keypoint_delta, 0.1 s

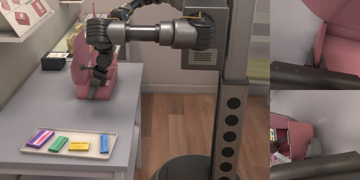R -195 724 1816, -37 78 -51, -8 52 85, 0. L -225 777 1522, -38 92 3, 12 2 99, 9. Base. Camera 798, -1 44 90, 100 2 0

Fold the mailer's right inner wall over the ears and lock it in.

R502497476487479476476511539 L501509502494498493495498502 B500500500
